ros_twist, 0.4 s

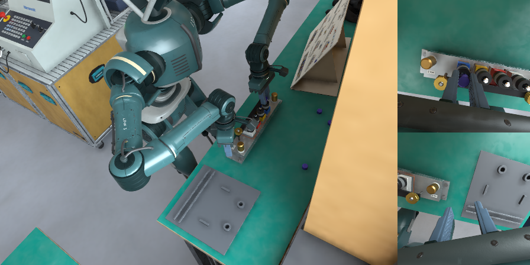R 351 -190 169, 1 0 -100, 40 -91 0, 40. L 359 101 116, 14 -1 -99, -11 -99 0, 19. Base. Camera 669 -676 961, -43 48 -76, 86 49 -17

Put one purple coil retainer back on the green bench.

right_twist: {linear: {x: 0.000, y: 0.000, z: 0.000}, angular: {x: 0.00, y: 0.00, z: 0.00}}
right_gripper: {position: 0.040}
left_twist: {linear: {x: -0.001, y: -0.001, z: -0.003}, angular: {x: 0.00, y: 0.00, z: 0.00}}
left_gripper: {position: 0.029}
cmd_vel: {linear: {x: 0.000, y: 0.000}, angular: {z: 0.000}}
